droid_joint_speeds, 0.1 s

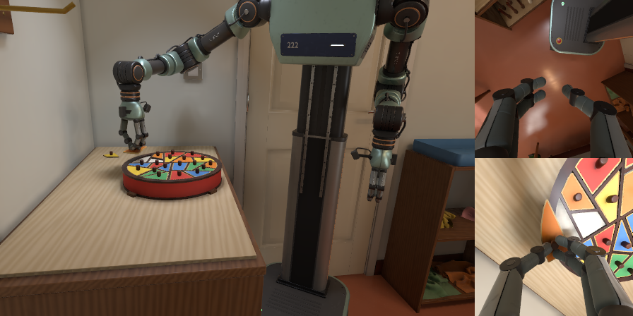R joints -9 60 96 60 -84 -85, 387 -517 112, 0 0 -100, 0 100 0, 1, tips 0 -11 145, 12 10 147, -12 5 144. L joints -45 -2 130 -2 -85 1, 178 231 18, 0 0 -100, -100 -4 0, 25, tips 0 21 145, 12 -20 147, -12 -20 147. Torso joints 849. Base. Camera 1151 214 382, -87 -40 -29, -43 90 3

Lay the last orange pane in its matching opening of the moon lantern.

[0.08, -0.19, 0.13, -0.21, -0.19, 0.01, 1.00, 0.000, 0.000, 0.000, 0.000, 0.000, 0.000, 0.000, 0.000, 0.000, 0.01, 0.00, 0.00, 0.00, 0.00, 0.00, 0.81, 0.000, 0.000, 0.000, 0.000, 0.000, 0.000, 0.000, 0.000, 0.000, 0.000, 0.000, 0.000, 0.00]
